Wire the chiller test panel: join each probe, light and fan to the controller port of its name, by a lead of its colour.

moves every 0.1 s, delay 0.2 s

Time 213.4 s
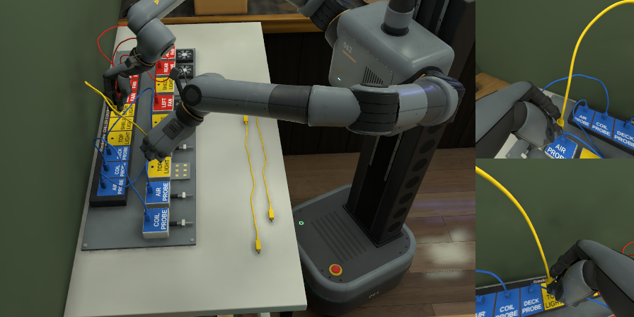C548 R418720493486589458415511552000t516539623i525560627m506544621r486543557e501656570 L449720454464587533556492582000t515461623i525440626m506455620r486457557e562661427

R489537516492502502500 L493537526507497503500t509467484i498529487m500509495r500500499
R494533514495501501500 L496533520505497502500t508474489i498526489m500506497r500499498
R498527510497501501500t508534482i497469486m500490493r500500499 L499527513503498502500t507480493i498522491m500502499
R499521507t507528488i498472489m500494496r500501498 L500522508t506482494i498521492m500501499
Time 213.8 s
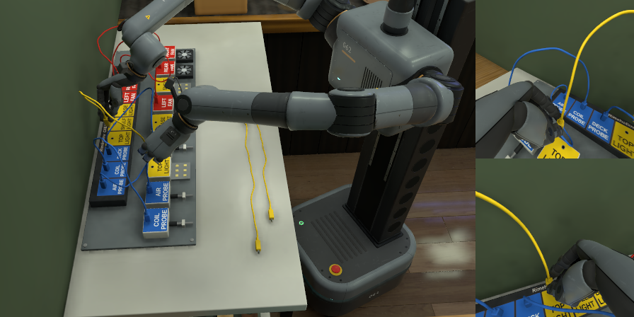C548 R412735499483583447416516552000t516539623i525560627m506543621r486543557e499664574 L444735466458581540552485584000t516462623i525440626m506456621r486457556e555668433

R500515504t506521492i498476491m500497498 L500515504501500500500r500500501
R501509501t506519493i498478492m500498499 L500509502t503477491i499518494m500502499
R501505500r500500501 L501504500
hold
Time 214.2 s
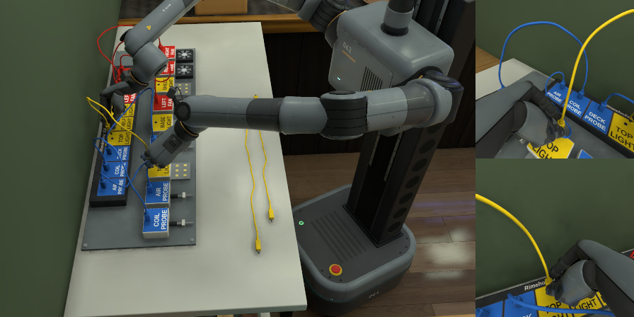C548 R412742501482582446416516553000t516537624i525559627m506544621r486544555e498666575 L444742468457580542552484584000t516463624i525441627m506455621r486456556e553671434

hold
hold
R500499500
L503500500499500502500
L510500500499500505500
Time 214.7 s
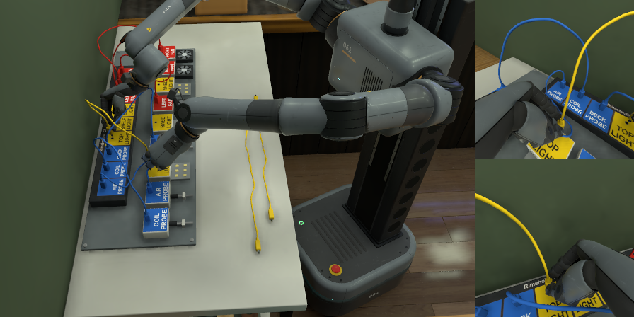C548 R412742501482582446416516553000t517537624i525559627m506544621r486544556e498666574 L444743468457580541552484584000t516462624i525440627m506455621r486456556e553671434

L515501500499500506500
L513502500t504476490i498520493m500504498r500501500
L508505500
L502507500t504478491i498519493m500503498
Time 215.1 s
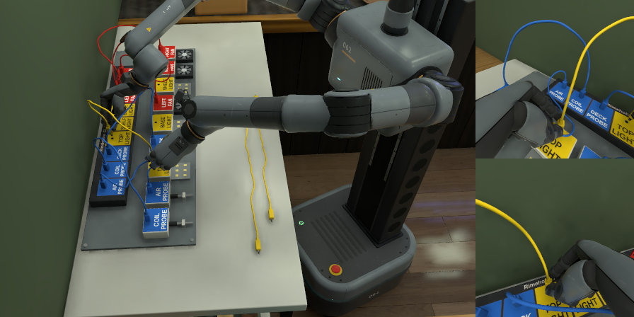C548 R412742501482582446416516553000t517537624i525559627m506544621r486544556e498666575 L448743468452578540553489584000t515462624i525440627m506455621r486456556e556667432

L498507500
L494504500
L491500500
L489499500
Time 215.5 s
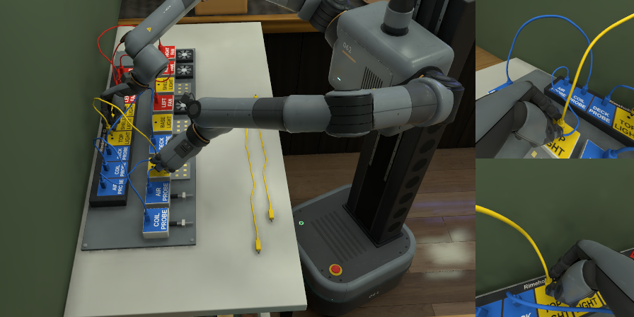C548 R412742501482583446416516553000t517537624i525559627m506544621r486544556e498666575 L448746468452578540553489584000t515462624i525441627m506455621r486457556e555669433

L488500499
L488500499
L488499499
L489500500500500501500
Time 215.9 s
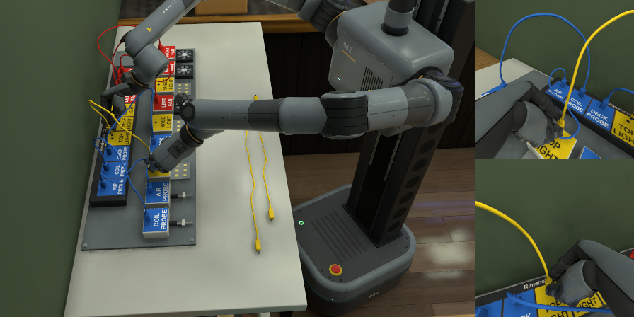C548 R412742501482582446416516553000t517537624i525559627m506544621r486544556e498666575 L444746467452578540553489584000t515462624i525441627m506455621r486457556e553672435

L492499500
L498496501
L505494500
L511493500
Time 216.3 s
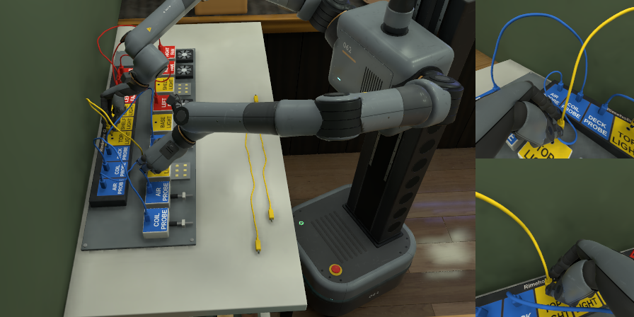C548 R412742501482583446416516553000t517537624i525559627m506544621r486544556e498666575 L440745467452578540553489584000t515462624i525441627m506455621r486457556e552674436

L513495501
L512498501
L508500500
L503500499
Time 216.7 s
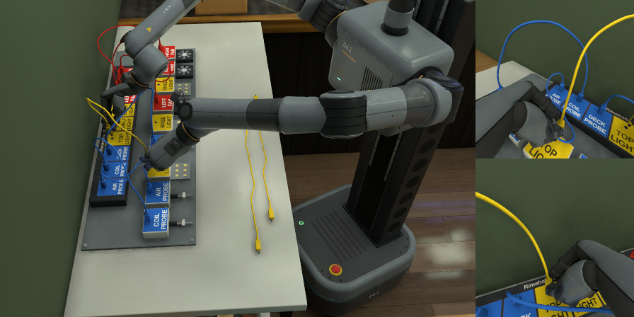C548 R412742501482583446416516553000t517537624i525559627m506544621r486544556e498666575 L444743468451578540553489584000t515462624i525441627m506455621r486457556e554670434

L501500500500500499500
hold
hold
R501501500500500503500e501495497 L500502500
